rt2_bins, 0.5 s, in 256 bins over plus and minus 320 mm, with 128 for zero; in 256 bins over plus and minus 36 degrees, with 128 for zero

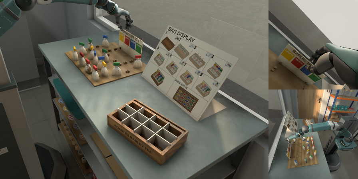R 74 -771 186, -1 -21 -98, 1 -98 21, 18, tips 16 30 124, 22 63 126, 4 63 125. Base. Camera -1010 -92 642, 67 -48 -57, -55 -83 5

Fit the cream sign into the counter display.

0 126 112 126 128 129 127 208 128 128 128 128 128 128 128 128 128 128 128 128
